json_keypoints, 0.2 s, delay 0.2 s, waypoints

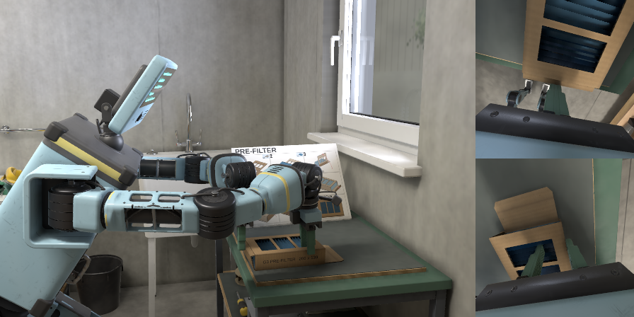R 690 -149 825, 6 5 -100, 4 -100 -5, 43. L 508 -103 823, 0 -1 -100, 5 -100 1, 0. Base. Camera 311 -1313 1294, 15 97 -17, 99 -16 -1
{"right": {"points": [682.2, -154.7, 944.3, 688.3, -117.3, 826.2, 691.1, -179.8, 823.1]}, "left": {"points": [507.9, -102.3, 942.9, 508.0, -113.1, 822.9, 507.1, -93.1, 822.8]}, "base": [0.0, 0.0, 0.000]}

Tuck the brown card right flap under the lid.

{"right": {"points": [683.3, -149.9, 924.3, 687.3, -119.0, 805.0, 690.5, -175.9, 804.0]}, "left": {"points": [523.6, -101.5, 941.0, 524.8, -112.3, 821.1, 523.7, -92.4, 820.9]}, "base": [0.1, -0.1, 0.000]}
